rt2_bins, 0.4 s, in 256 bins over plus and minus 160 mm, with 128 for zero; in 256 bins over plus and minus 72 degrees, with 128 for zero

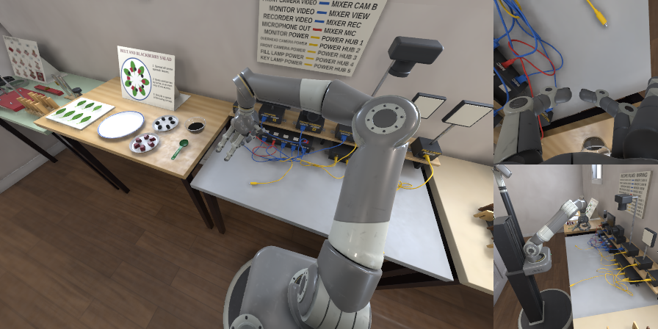R 554 343 140, 2 4 -100, -83 56 0, 12, tips 0 -19 158, 30 124 157, 0 16 160, -30 125 156. Base. Head 16 52. Camera 12 178 701, 59 17 -79, 28 -96 0

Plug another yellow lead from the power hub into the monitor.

0 76 91 117 143 123 172 235 128 128 128 128 128 128 128 128 128 128 128 128 128 128 128 128 128
